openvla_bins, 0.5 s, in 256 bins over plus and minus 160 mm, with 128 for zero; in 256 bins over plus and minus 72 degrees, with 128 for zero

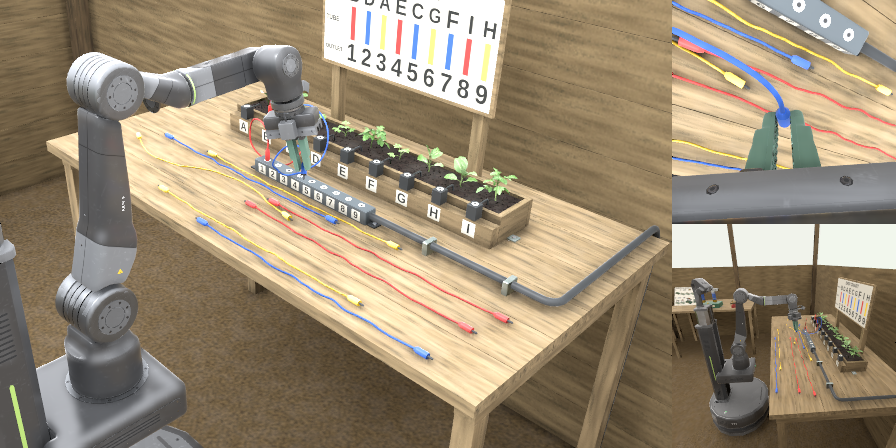R -72 -129 1656, 19 86 46, 95 -5 -30, 11. Base. Camera 866, 4 -87 -50

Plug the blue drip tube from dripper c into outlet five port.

139 82 195 181 161 134 0 128 128 128
